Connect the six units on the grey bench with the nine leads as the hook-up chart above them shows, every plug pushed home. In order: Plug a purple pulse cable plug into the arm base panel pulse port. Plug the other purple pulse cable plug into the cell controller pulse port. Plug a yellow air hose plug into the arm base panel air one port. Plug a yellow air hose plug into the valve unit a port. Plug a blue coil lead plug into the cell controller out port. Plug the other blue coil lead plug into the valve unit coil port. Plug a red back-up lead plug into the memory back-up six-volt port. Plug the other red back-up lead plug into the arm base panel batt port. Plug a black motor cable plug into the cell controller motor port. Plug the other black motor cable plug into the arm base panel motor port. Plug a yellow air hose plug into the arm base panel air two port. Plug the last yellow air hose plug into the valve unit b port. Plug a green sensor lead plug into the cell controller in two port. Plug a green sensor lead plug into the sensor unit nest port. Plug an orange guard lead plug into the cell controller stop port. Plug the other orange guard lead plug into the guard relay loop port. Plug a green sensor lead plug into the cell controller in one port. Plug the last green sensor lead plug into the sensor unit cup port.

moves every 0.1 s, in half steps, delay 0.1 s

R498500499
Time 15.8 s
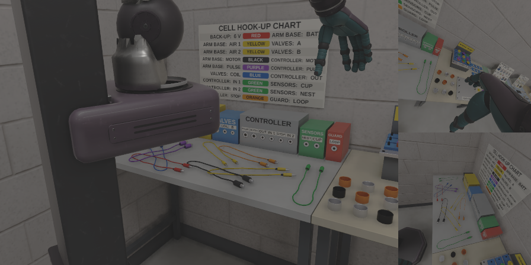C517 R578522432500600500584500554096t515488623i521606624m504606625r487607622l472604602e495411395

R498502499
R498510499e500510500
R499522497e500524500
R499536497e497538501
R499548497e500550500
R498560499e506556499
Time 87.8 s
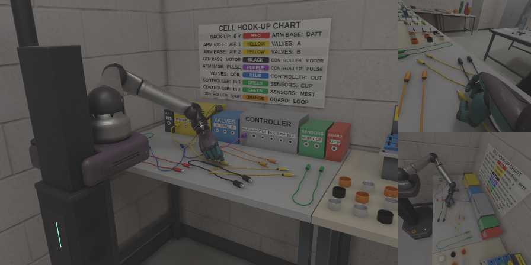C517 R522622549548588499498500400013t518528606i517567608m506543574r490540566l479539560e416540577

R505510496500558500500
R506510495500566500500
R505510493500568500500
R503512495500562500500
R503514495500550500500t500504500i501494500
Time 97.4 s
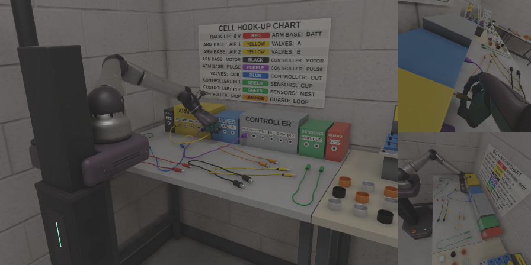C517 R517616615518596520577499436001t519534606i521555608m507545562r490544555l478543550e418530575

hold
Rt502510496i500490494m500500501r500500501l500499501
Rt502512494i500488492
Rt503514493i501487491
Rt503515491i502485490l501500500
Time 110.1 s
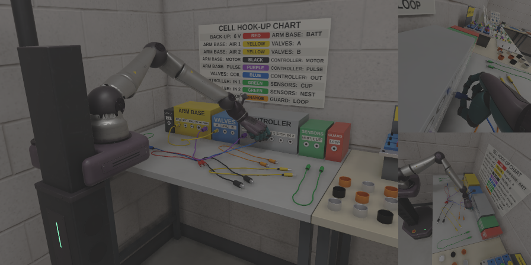C517 R566616583521593531583500444002t518534607i523558609m506545563r489544556l477542551e459519566

Rt504520488i500481487
Ri502482488
Rt505521487i504482488
R502498501t505523484i504480486
R502498504500504500500
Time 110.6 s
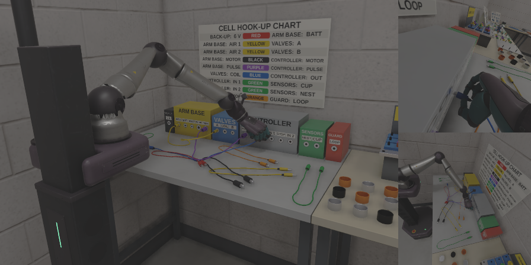C517 R566616584521593531583500444002t517534607i518557608m506545563r489544556l478542550e459519567

R504496508
R506496512500506500500
R508496513
R509496516500504500500
R509494516
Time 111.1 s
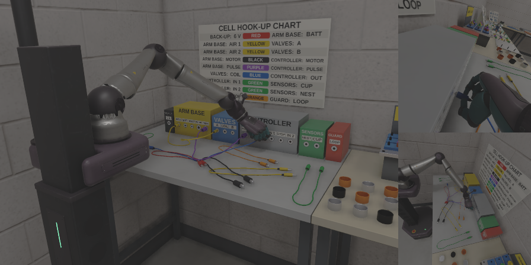C517 R566616584522593530581500442002t517535607i518558608m506545563r489544556l478542550e458521568

R507494517
R509496518
R509498518
R510500517t504522486i505479484
R510500510
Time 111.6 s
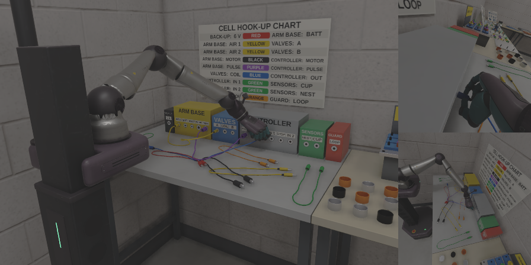C517 R567616586522593530580500441001t516535606i518558609m506545563r489544556l478542550e458522568

R509496508
R509494508
R505494503510496492500
R502498494523492484500
R500498493524492483500
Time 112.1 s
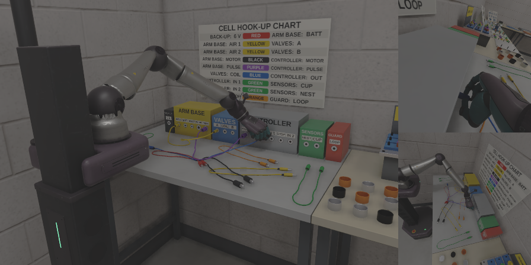C517 R567616586523592532581500441001t515535606i518558609m506545563r489544556l478542550e458522568

R500498493518494488500
hold
hold
hold
hold
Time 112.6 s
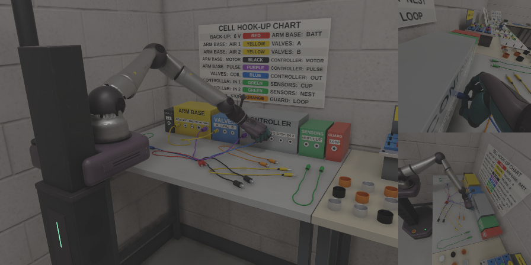C517 R567616586527587541583500444001t516535606i518558609m506545563r489544556l478542550e458520567

Rt503515491i503485490
R499494494t501504498i501496498
Rt500498500i500501500
R497490493501500498500t500496501i499504500
R491476492501498498500t500494499i499508499m500500501r500499501l500500501
R479458492500494500500t500491500i498510499m500499505r500498504l500498504
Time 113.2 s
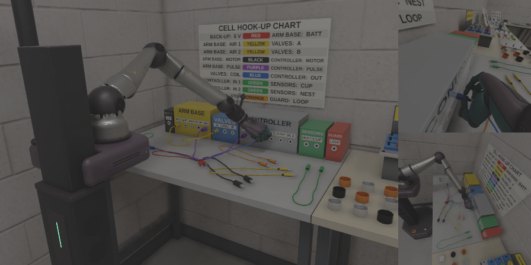C517 R567614585528587541583500444007t516531607i518562609m506545563r489543556l478542551e458519567

R449446496500484500500t501495500i499507499m500500506r500498506l501497504
R417446501500470500500t501498500i499503499m500500506r500499503l501499503
R387454504500460500500m500500506r501497504l501498503
R369462509500452500500i500499500m500499505r501498504l501499503
R359474514499448502500
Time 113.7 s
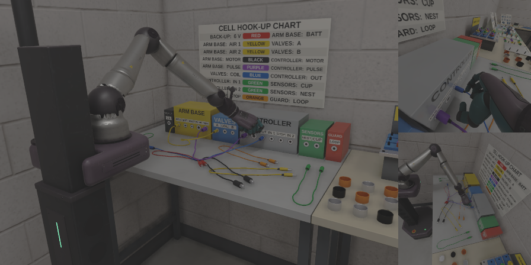C517 R551605585520587546592500461015t517526606i517568608m506544572r490539563l479538556e452501559

R358482516499448502500r500500502
R355490519500448500500m500500501r500501502l500500502
R355496519500448500500e477442450
R355498519500448500500e478452455
R355498519501448503500l500501501e478458458
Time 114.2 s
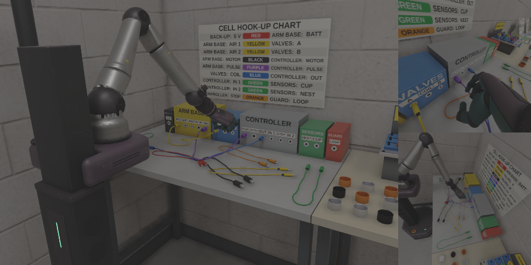C517 R522603589503587549600499495014t517526606i517567608m506544574r491540566l479538559e446487548

R355498519501448503500e479462461
R355498519501448503500
R355500519500448500500
R355498519500448500500
R355500519500448500500
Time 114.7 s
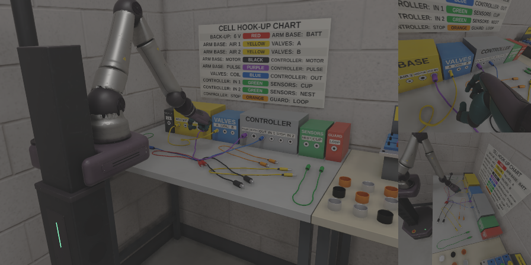C517 R493603593486587547595500530014t517526606i517567608m506544574r491540566l479539560e441480542

R355500519500448500500
R357504520500446500500
R357512520499446502500e478498500
R361528518499446502500
R365544518501446503500
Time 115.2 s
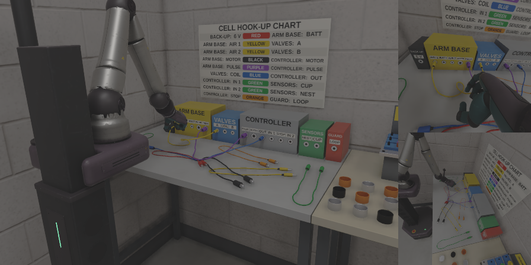C517 R464605597471588538579500561014t517526606i517567608m506544574r491540566l479539560e436479540

R375564515502448501500
R390574514502454501500
R418576509500464500500
R448568505500478500500
R476546500e494544544
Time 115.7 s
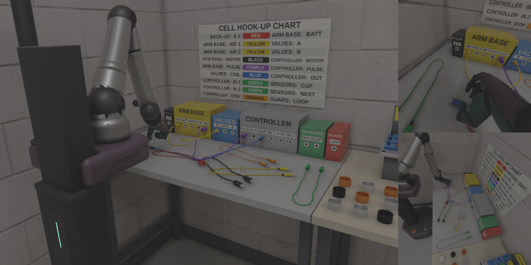C517 R444618600461588528558500582014t517526606i517567608m506544574r491540566l479539560e435489553

Re495526525
R497508498
hold
R501500498
hold
hold
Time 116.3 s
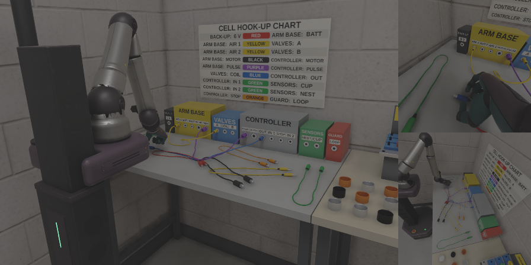C517 R443622600460588527557500582014t517526606i517567608m506544574r491540566l479539560e434492556

hold
R505512503500494500500
R507526507500490500500t501505500i501495500
R507536507
R504536505i501495500
R502524501i500495500
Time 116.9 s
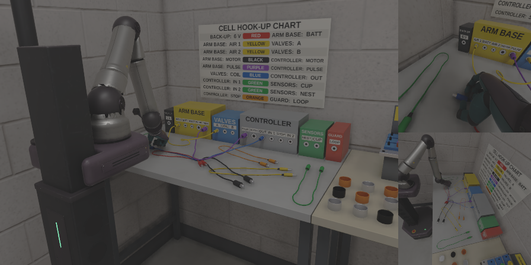C517 R443626601459588525553500585007t518531606i518563608m506544574r491540566l479539560e436497559

Rt500501500i500495500
R499506497t500501500i501495500
Rt500503500i501495500
Rt500499500i500499500
Rt500502499i500497498m500500499r500500499l500500499
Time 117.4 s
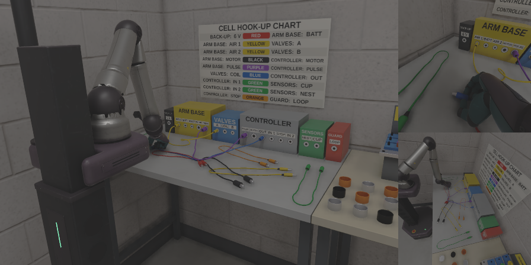C517 R443628601459588525553500585003t518532607i519558609m506544574r491540566l479539560e437498561

Rt501505497i501495496m500500497r500500497l501500497
Rt500508497i501493496
Rt500506497m500500497r500500497
Rt500507497i501492496m500500497r500500497l501500498
Rm500500497l500500498
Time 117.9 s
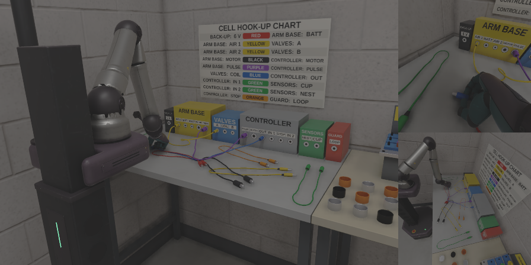C517 R443628601459588525553500585002t518534606i518558608m507544570r491540562l479539556e437499561

Rm500500497r499500497l500500498
R501486498t501511495i502487493m500500497r499500497l500500498
R502464497t502517491i504482489m500500497l500501498
R511438498499510502500t502518490i502482488m500500497r500501498l500501498
R525416495498526503500t504519488i498481487m500500497r500501498l500501498e482422431
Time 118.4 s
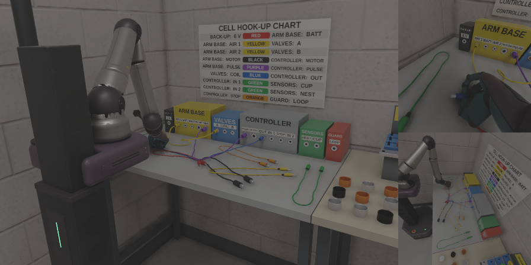C517 R444624601459588526554500584001t516534606i521557608m507544565r490540558l479540553e437495558

R547402496494544505500m500501498e473412413
R567396495493560507500t504519489m500501498r500501499l500501499
R587406494490570508500
R607426494490576510500
R621452494492578511500r500501499l500501499
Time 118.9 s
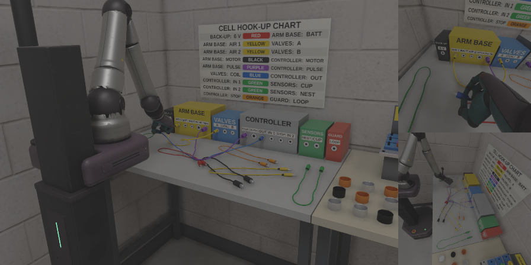C517 R457606601467588535581507558001t517534606i518557609m507545563r490541557l478541552e432479541

R633474495492578511500
R635488494495576511500
R637494495495574511500
R639498497496574512500
R640500495498574513500
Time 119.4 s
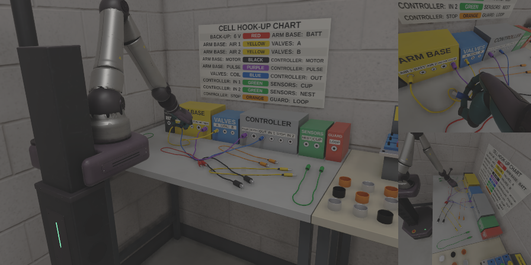C517 R484603601481587545598516510001t517534606i518557609m507545563r490542556l478542551e431480543

R639506497499576512500
R635516494501576513500
R626536497502574511500
R615556499503570509500
R596564506504558508500
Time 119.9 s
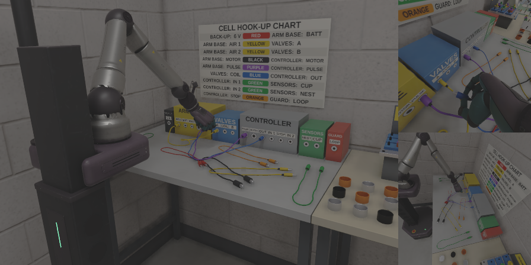C517 R511608602498586551589525461001t517534606i518557609m507545563r490542556l478542551e432493557

R572558516504540505500e525584562
R546540518502524504500e521560539
R525522513e514534522
R511510505e505518511
Re502506504
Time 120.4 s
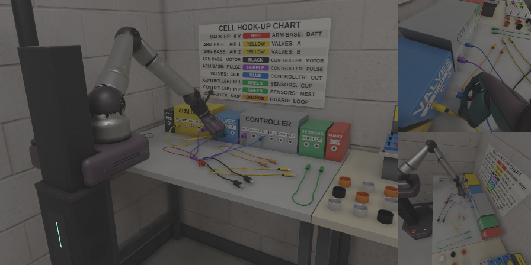C517 R521616605505585552579528446001t517534606i518557609m507545563r490542556l478542551e435504565

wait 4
R499498497
hold
hold
R509498508495500504500
R516498519488500506500
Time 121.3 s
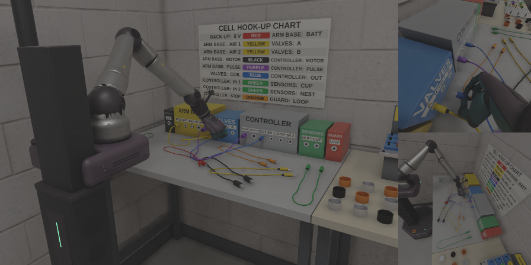C517 R521616605505586552579528446001t517534606i518557609m507545563r490542556l478542551e435505565

R522498525484500509500
R522498525486500510500
R517496517490500508500
R514496512
R509498508
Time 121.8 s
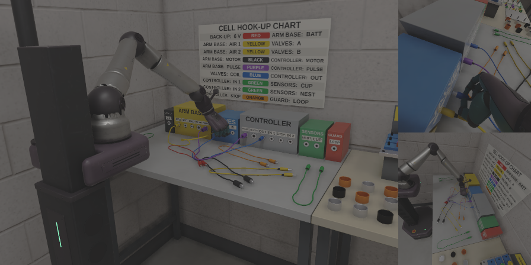C517 R524616609501590544578527443001t517534606i518557609m507545563r490542556l478542551e439509567

R507498507
R507498505
R505498503t504518490i505481486r499501500
R504498505
R504498505
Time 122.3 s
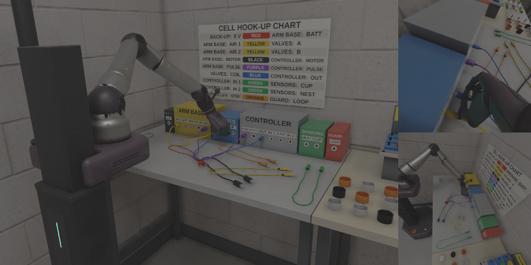C517 R525616610500590544578527443002t518534606i518557609m507545563r490543556l478542551e439510568

hold
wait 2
R503496507500502500500t503520489i505479484
R503496509500504500500t504521488i506478483
R505496513i506478482
R505496513503504499500
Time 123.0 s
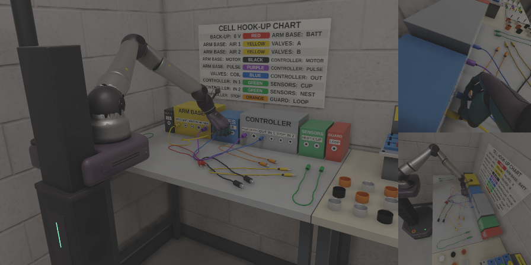C517 R526616611501590543577527442001t518535606i518557609m507545563r489543556l478542551e439511568

R507494515503504499500
R507494517
R506494519
R508492520
R508496520
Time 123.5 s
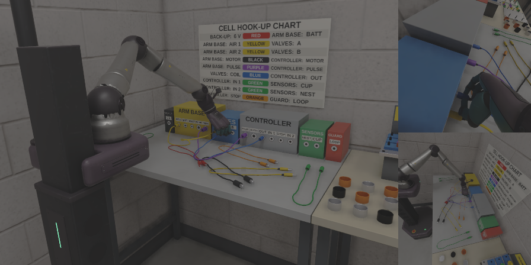C517 R526616613502590543575527440001t517535606i518557609m507545563r489543556l478542551e439513569

R506498516
R507498515
R508498513t504522487i505478484
R508494513
R506492512504500498500
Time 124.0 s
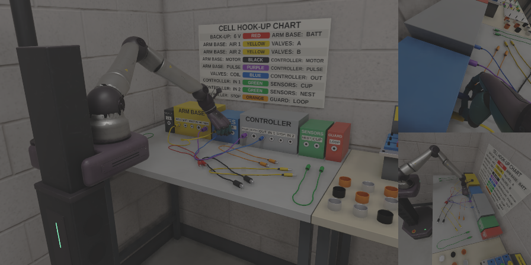C517 R527616613502590544575527440001t516535605i518557609m507545563r489543556l478542551e440513569

R504496505512500489500
R501500498521500483500
R499500497521498483500
hold
hold
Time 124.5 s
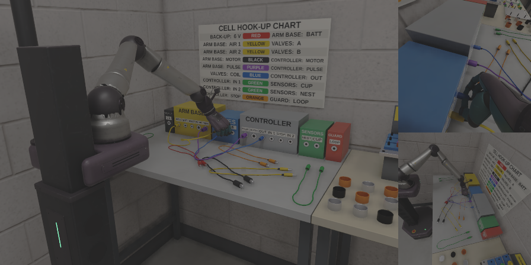C517 R527616613508585551577527443001t516535606i518557609m507545563r489543556l478542551e437512569

hold
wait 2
Rt502512494i503487493
R500496500t500500499i500499500
Rt500498500i500502500
R500498500t500496500i500504499
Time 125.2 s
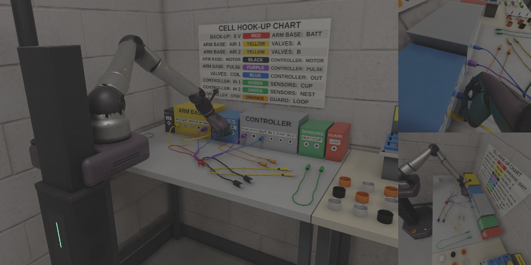C517 R527616613509585553578527443002t516534606i518558609m507545563r489543556l478542551e437511569

Rt500491501i499510499m500499503r500499502l500499501
Rt501491502i499509499m500499507r500500504l501497503
Rt501497500i499505499m500498507r500499504l501498506
Rm500499507r500498507l501499504
Ri500498500m500500505l500500502
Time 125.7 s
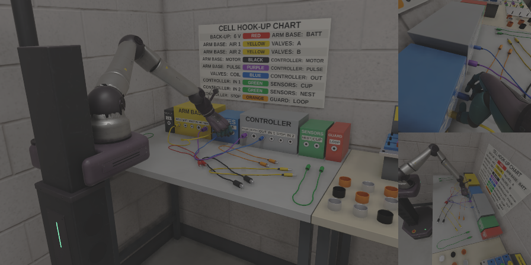C517 R527616613509584553578527443015t517526607i517568608m507543569r490542560l478540555e437511569

R499496494l500500502
R497486493t500501500i500499500r500500502
R492466490m500500501
R474446485498492499500t500501500i500497499l501499502
R446436477495482497500t501508497i502491496m500500499r500500499l501500500
